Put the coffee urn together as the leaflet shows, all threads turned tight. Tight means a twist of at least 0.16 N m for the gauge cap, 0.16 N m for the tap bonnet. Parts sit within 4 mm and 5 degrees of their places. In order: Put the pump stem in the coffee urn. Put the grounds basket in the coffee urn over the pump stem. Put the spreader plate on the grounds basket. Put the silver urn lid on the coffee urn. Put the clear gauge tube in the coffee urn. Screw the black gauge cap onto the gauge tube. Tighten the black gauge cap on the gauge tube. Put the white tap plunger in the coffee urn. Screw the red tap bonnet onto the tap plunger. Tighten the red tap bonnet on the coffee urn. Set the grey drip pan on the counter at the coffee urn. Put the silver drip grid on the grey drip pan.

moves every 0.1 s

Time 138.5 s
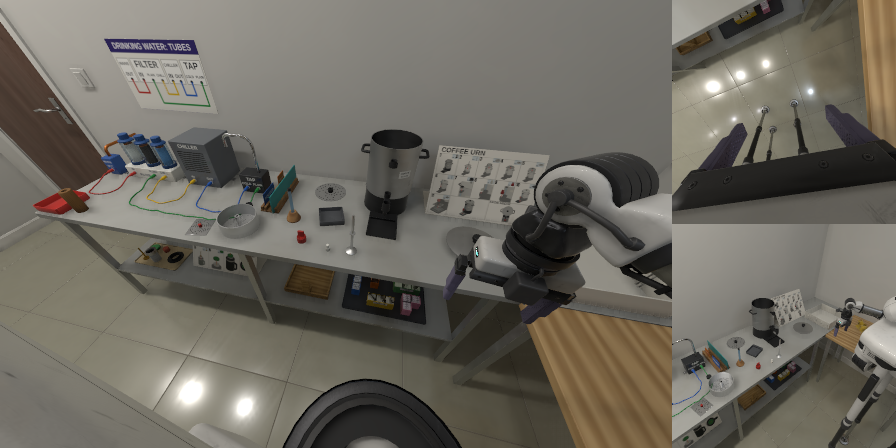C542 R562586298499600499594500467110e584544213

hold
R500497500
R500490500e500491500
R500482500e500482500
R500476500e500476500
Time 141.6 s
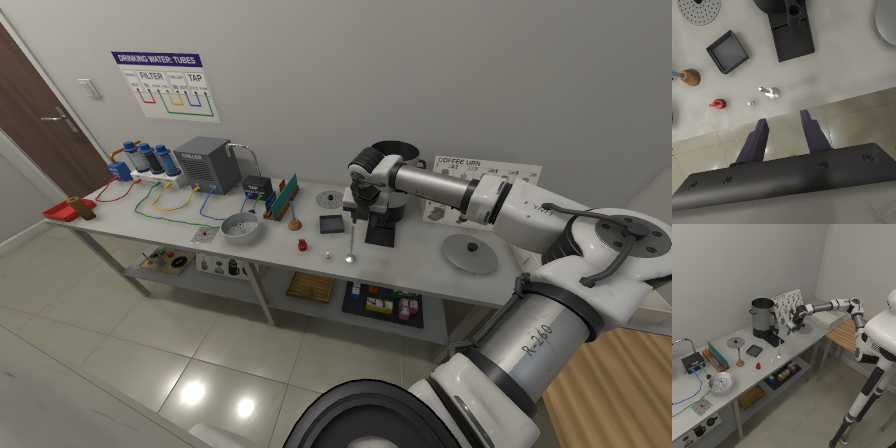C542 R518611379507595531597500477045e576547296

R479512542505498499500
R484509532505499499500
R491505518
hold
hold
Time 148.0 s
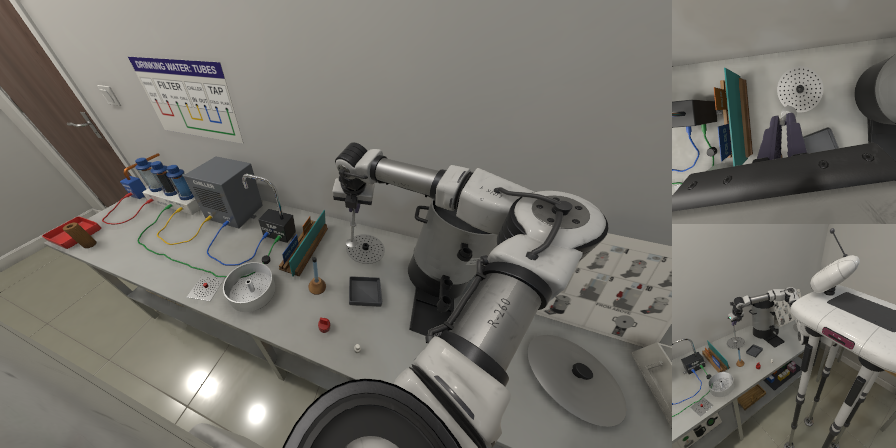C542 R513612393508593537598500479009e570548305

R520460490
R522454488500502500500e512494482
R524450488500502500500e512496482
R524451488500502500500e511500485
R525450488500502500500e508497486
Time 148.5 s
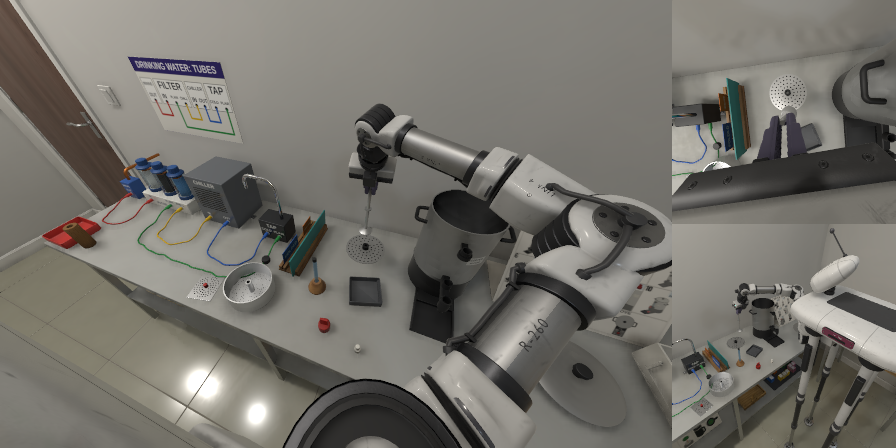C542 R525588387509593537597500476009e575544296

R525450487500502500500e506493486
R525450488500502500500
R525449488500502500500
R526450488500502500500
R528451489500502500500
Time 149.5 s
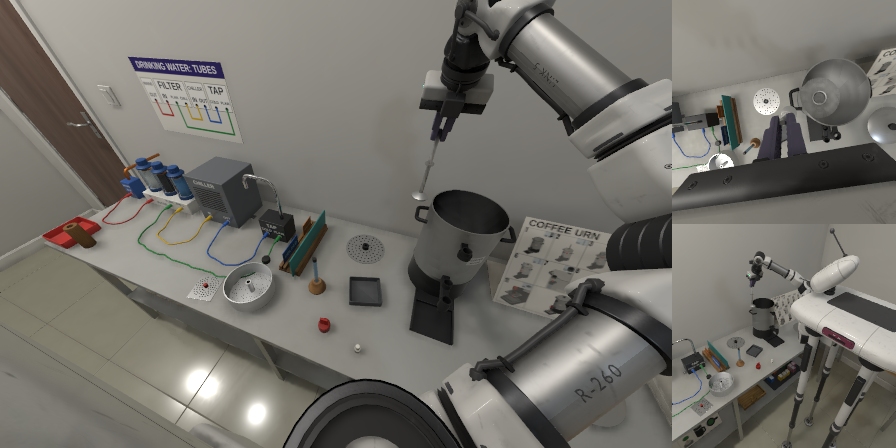C542 R556546378511593536595500470009e578532281

R558498498
R558500496500502499500
R556502494500502499500
R547513493
R536526493500501500500
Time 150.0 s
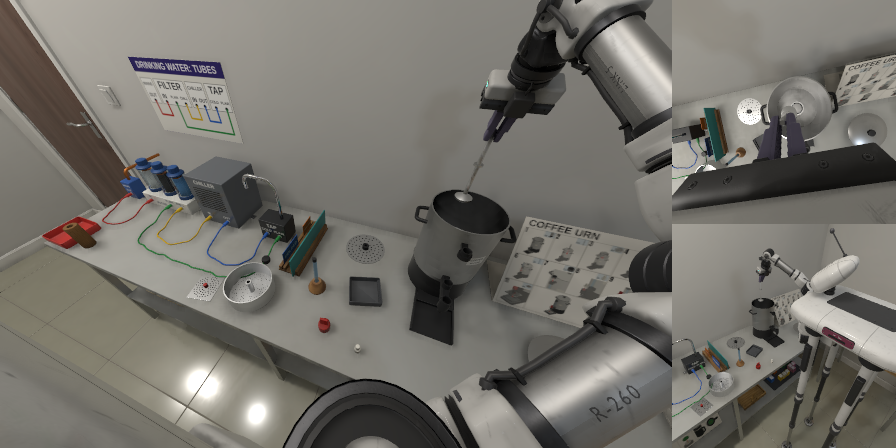C542 R585546376512593535594500467009e582536276

R520539496500501500500
R508547498
R501551500
R499551500
R500551500
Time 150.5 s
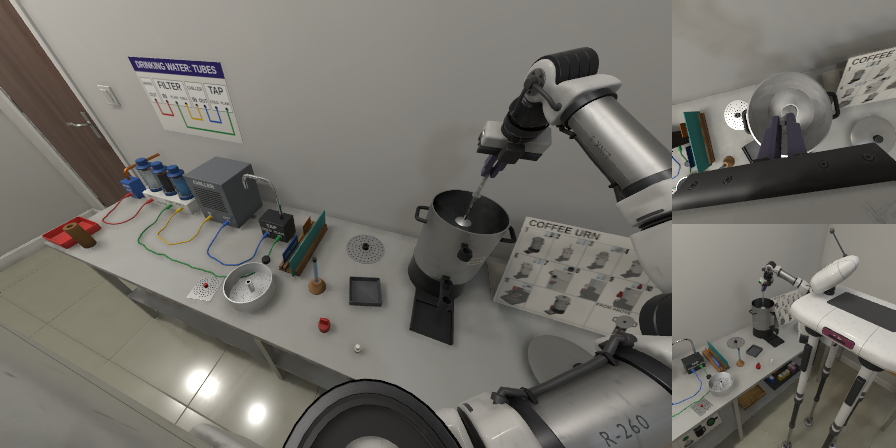C542 R592570375513593535594500466009e589548270

R500551500
R500551500e507520492
R500550500e506520492
R500543499e505519494
R500533500
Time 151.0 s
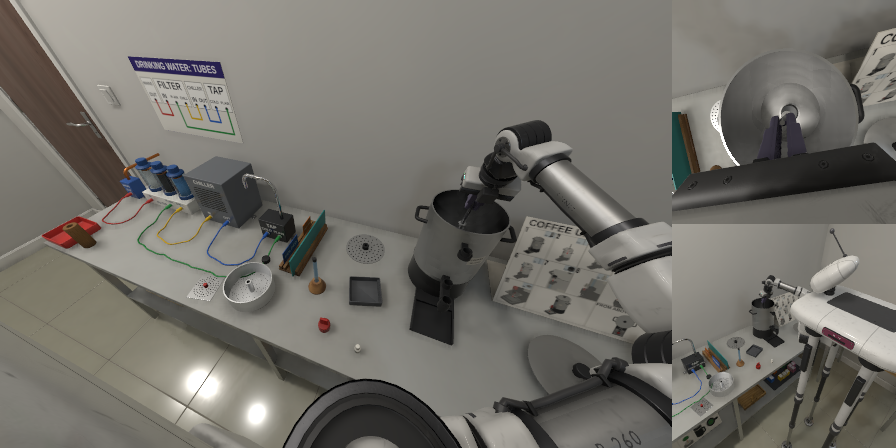C542 R592594374513593535594500466009e593559266

R500518500
hold
hold
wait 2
R500500500
R500502500
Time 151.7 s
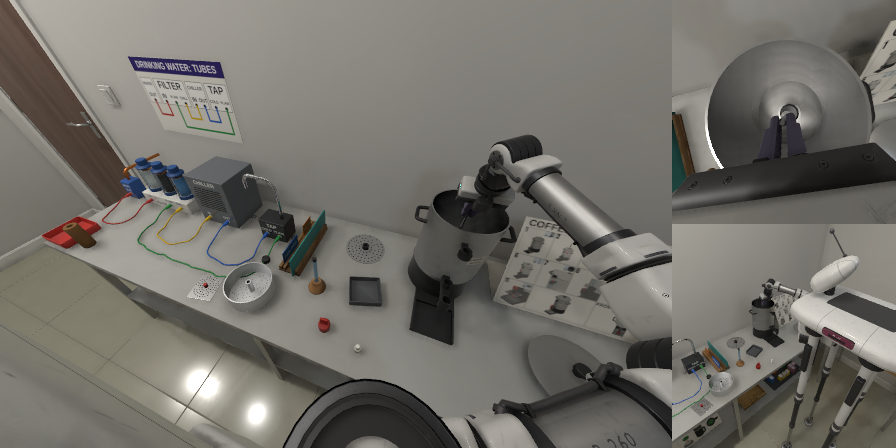C542 R592599374513593535594500466009e593561266

R500505500
R500506500
R500506499
R500506499
R500507500
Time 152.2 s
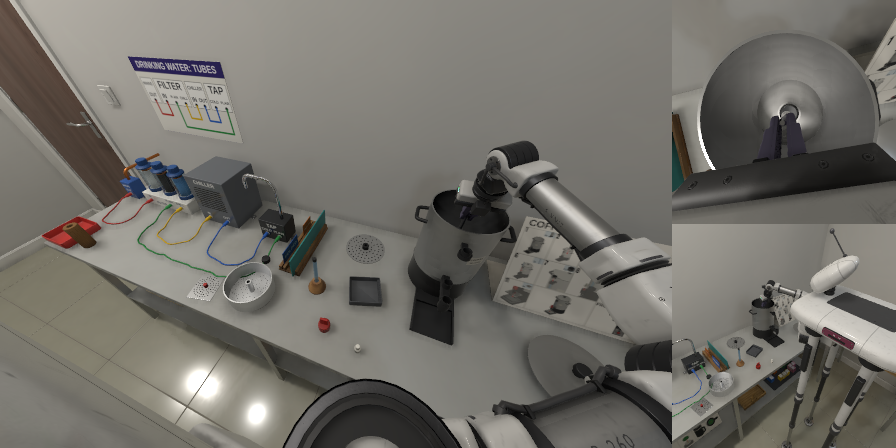C542 R591602374513593535594500466009e594563266

R500506500
R500506500
R500505500
R500506500
R500506500
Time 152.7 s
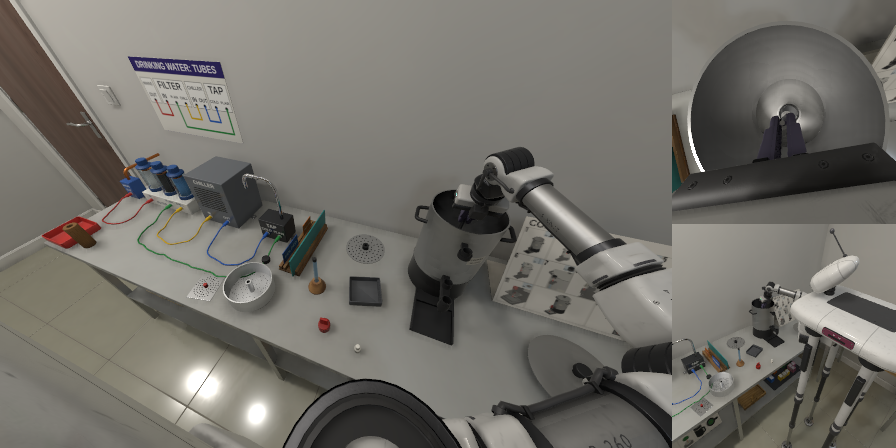C542 R591605374513593535594500466009e594564265

R500506500
R500505500
R500500500
hold
hold
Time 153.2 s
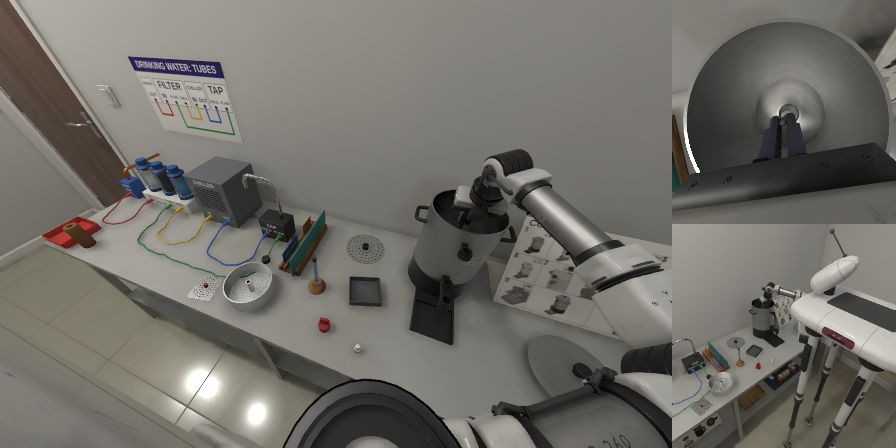C542 R591606374513593536594500466009e594565265

hold
hold
hold
R500500499500500500526
hold
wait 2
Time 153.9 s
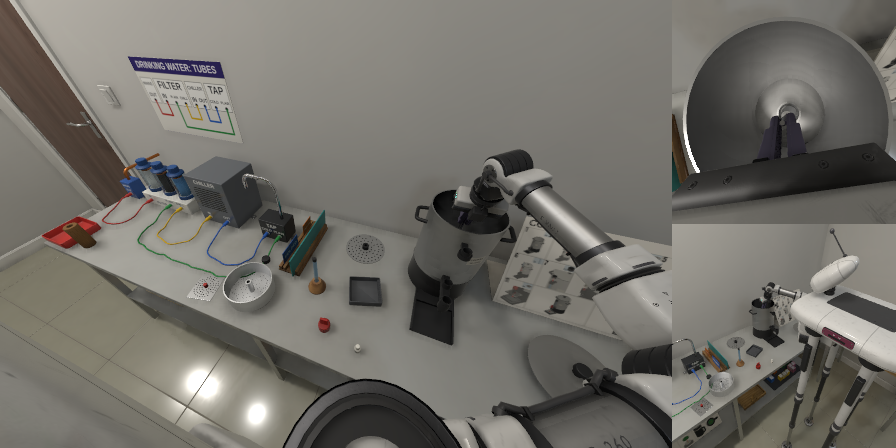C542 R591606374513593536594500466009e594565265

hold
hold
R500499500
R500489500
R500476500
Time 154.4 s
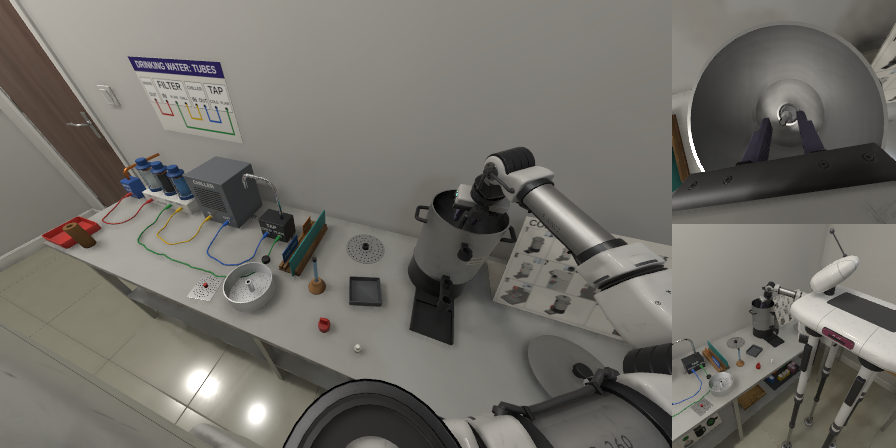C542 R591603374513593535594500466035e594564265

R500461500
R500453500
R499456500
R499465500
R499479501
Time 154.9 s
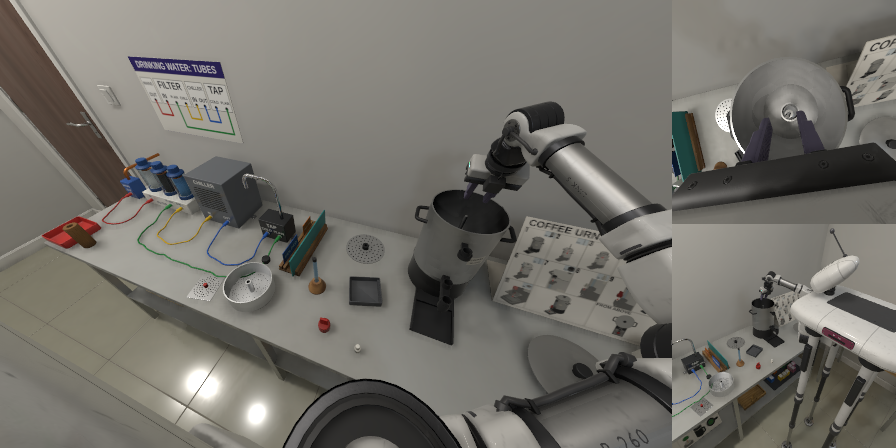C542 R591584374513593535594500466035e592554267

hold
hold
hold
hold
R486497498500500500520
R470493497499500500500
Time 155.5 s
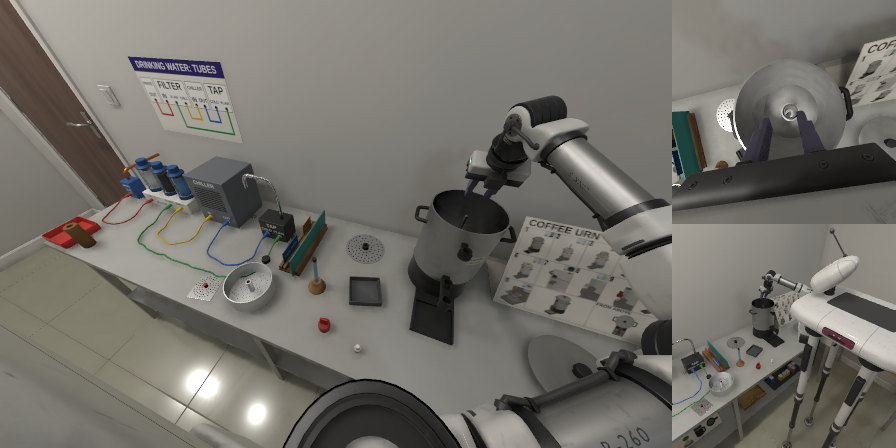C542 R590583374513593535594500466035e591552267

R454491495
R445492494498500501500
R441498494
R441504495498500501500
R442512494
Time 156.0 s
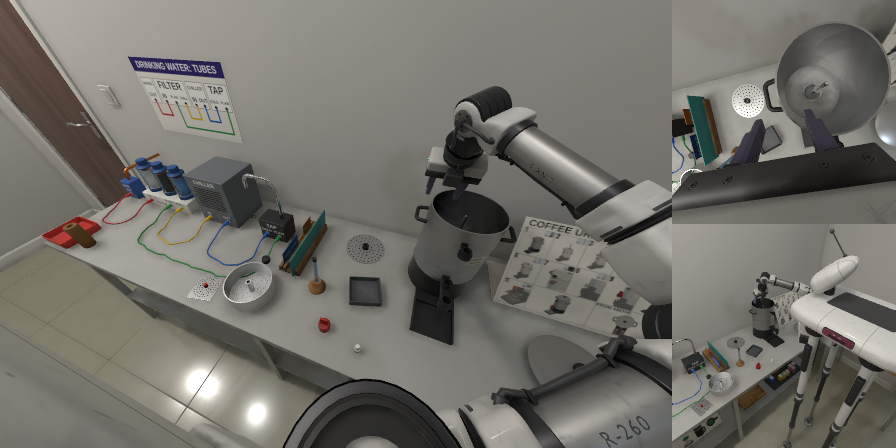C542 R563580371512594533594500465055e589547271

R443517494498500501500
R444521494498499501500
R445523495498499501500
R445525495498500501500e492504525
R445525495
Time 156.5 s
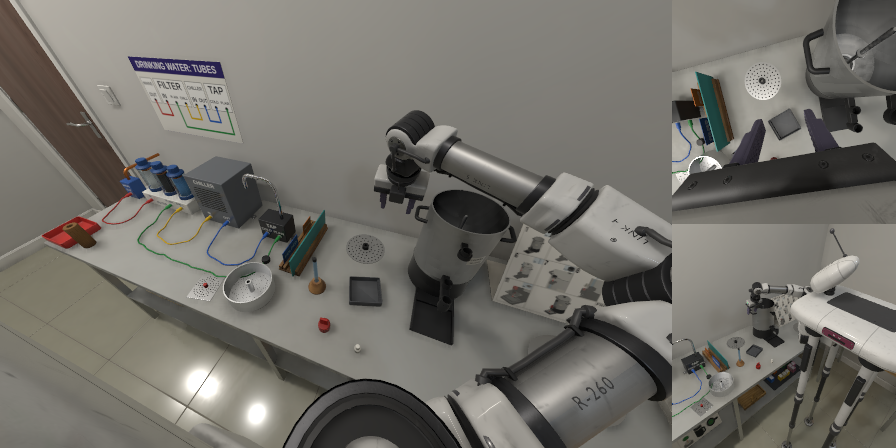C542 R535591368512595530594499466055e585546281

R445526494498500502500
R446525494
R446525494498500501500
R445525495
R445525495498499501500
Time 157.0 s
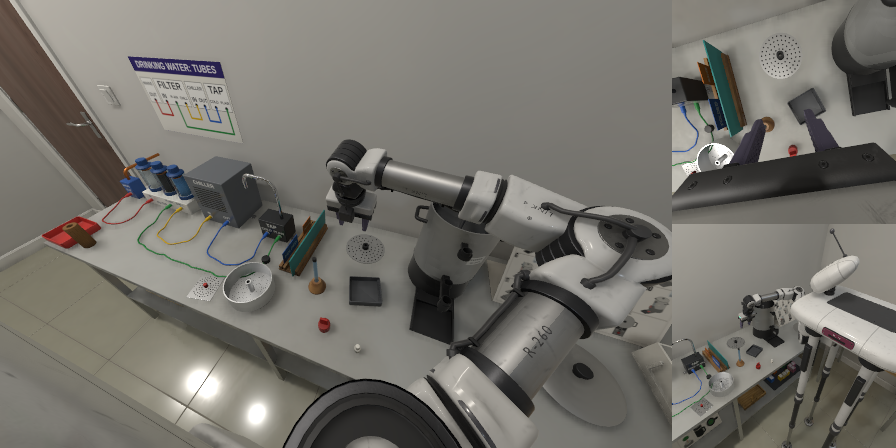C542 R511602365511595528594499465055e576547297

R446526495
R446526494499500501500
R446526494499500501500
R446525495498500501500
R446526495498500502500
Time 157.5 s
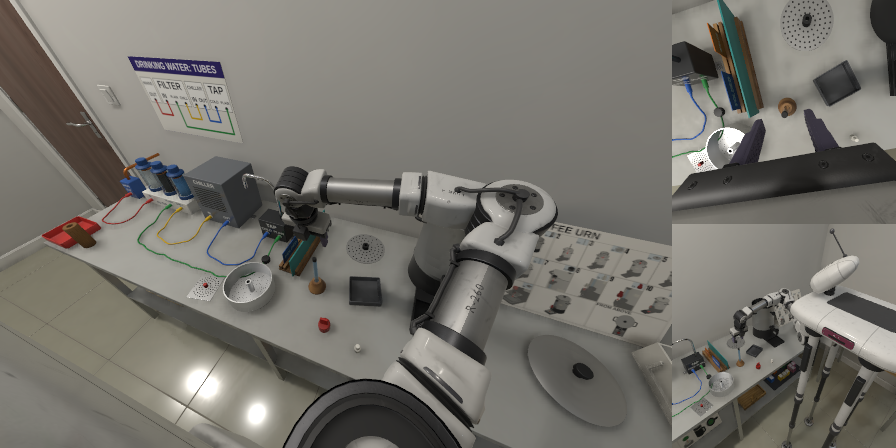C542 R484615361510596526594499466055e559550316

R446526494
R446526494499500501500e458517530
R446526495498500501500e455519528
R446526495e452519525
R446526495499500501500
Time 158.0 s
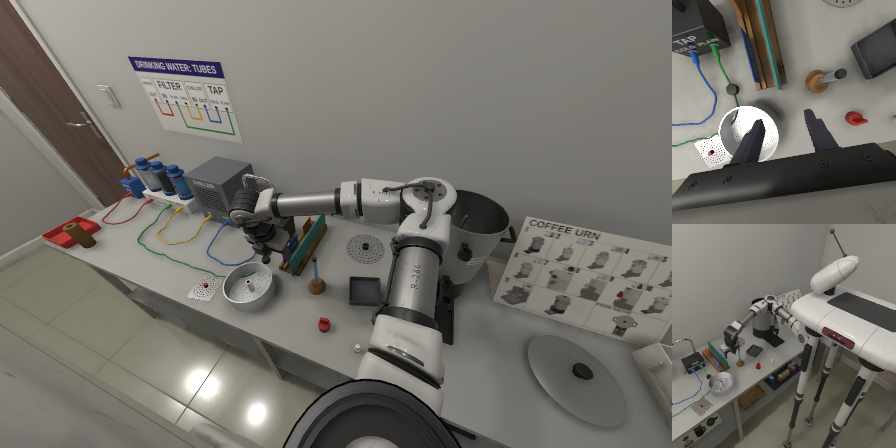C542 R454630358509597522594499465055e536558330

R446525494499500501500
R447525494499500501500
R449524494499499501500
R457521496499499501500
R467516497499500501500
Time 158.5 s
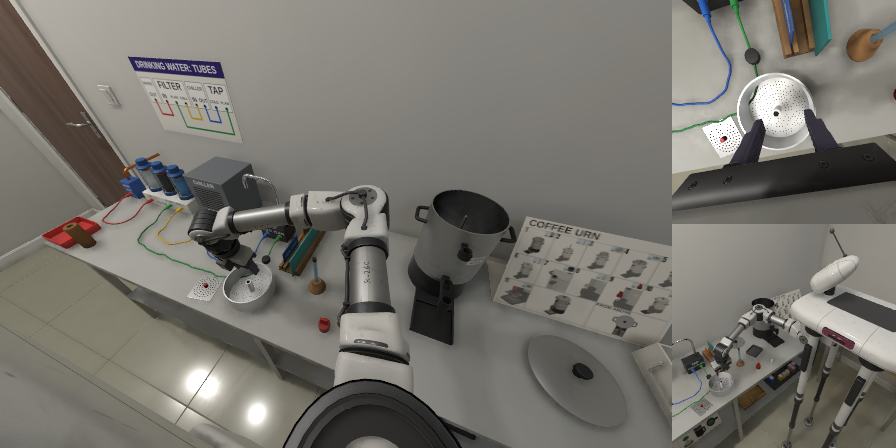C542 R430642355508598520594499466055e511567337

R482508499
R493503499
hold
hold
R502512503
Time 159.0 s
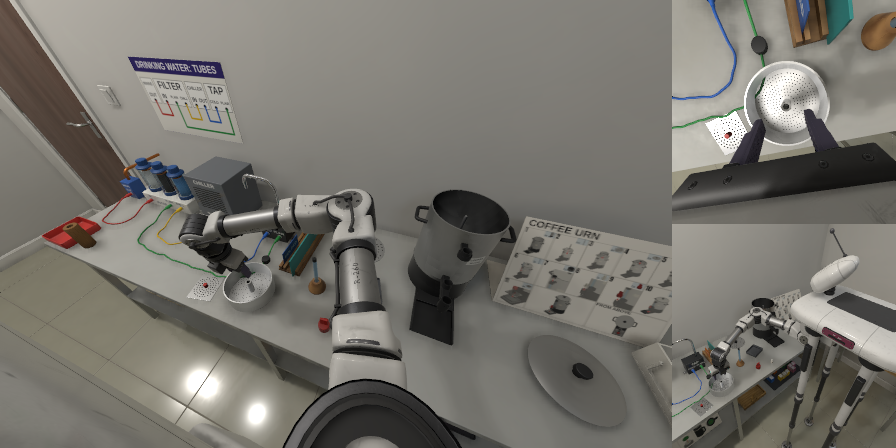C542 R423645355508598520594500465055e507569337

R504524505
R505532505
R503531505
R502528503
R501525501
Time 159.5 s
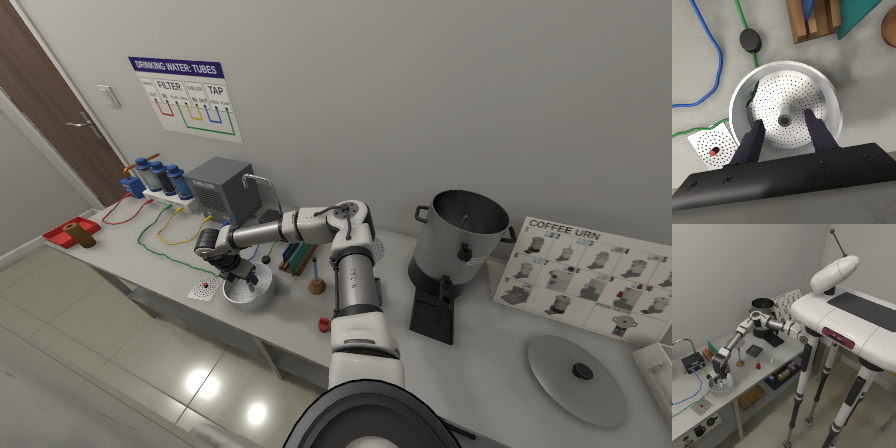C542 R425658357508598519594500465055e506576337

R500523500
R500521500
R500513500
hold
hold
hold
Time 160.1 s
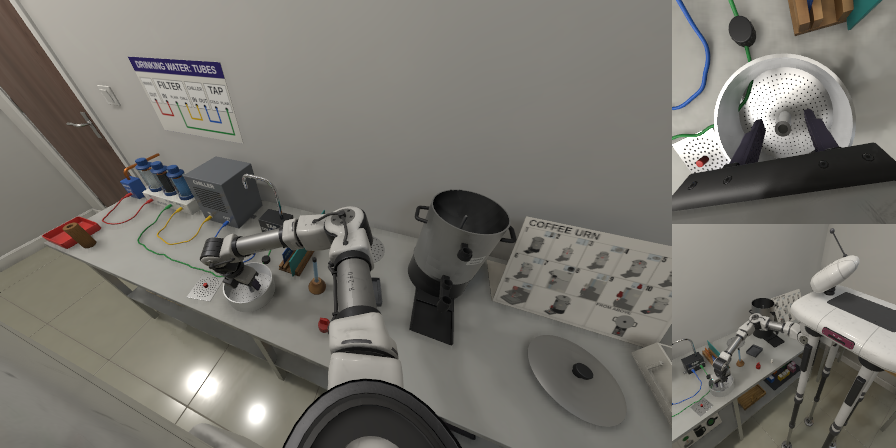C542 R425666357508598519594500465055e505580337

R500500500500499500460
R500500500500499500460
R500500500500500500460
R500500500500500500460
R500500500500500500472
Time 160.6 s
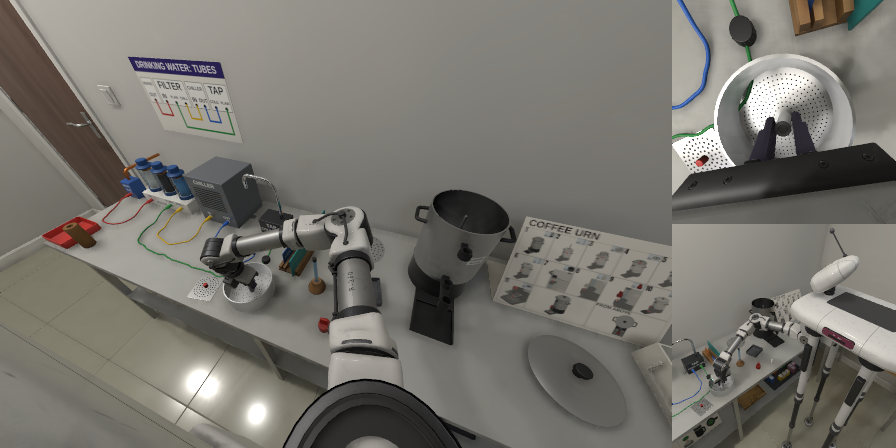C542 R425666357507598520594500466020e506580337

hold
hold
hold
R500492500
R500478500
R500461500
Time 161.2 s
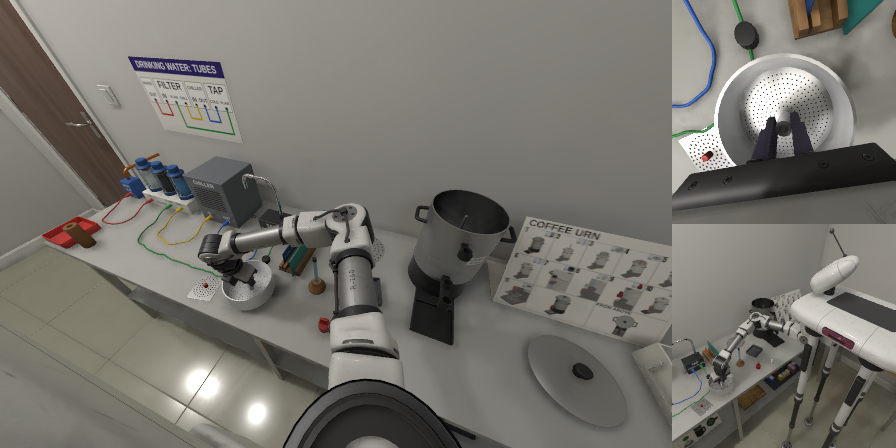C542 R425663356507598520594500466019e506578337

R502449498e509477500
R505443495e512474499
R510443492e518469497
R515445489e521468495
R519445486e522470494
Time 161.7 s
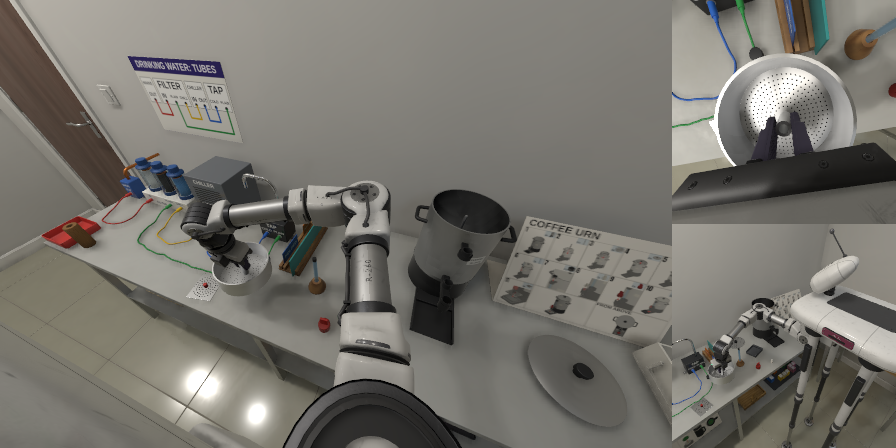C542 R430633353507598520594500466019e513564336

R522447484e525471492
R523448483
R525449485
R528450487
R534454492
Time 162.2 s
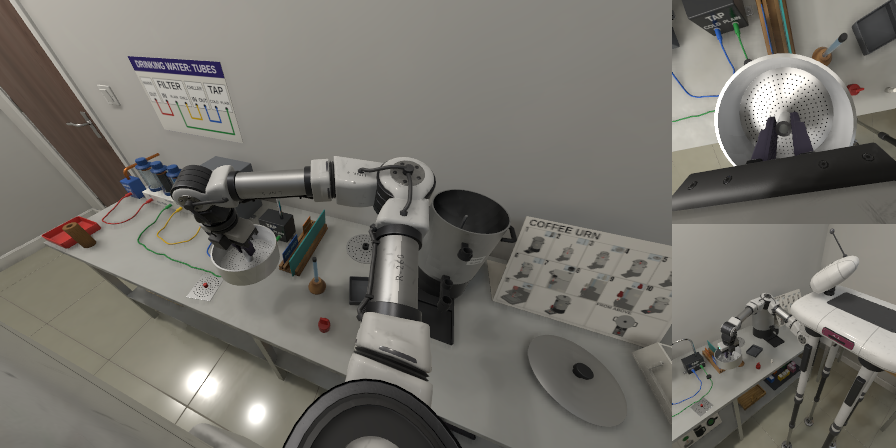C542 R443607346507598520594500466019e527549331

R540458497
R545463504
R550469509
R552474513
R553477515
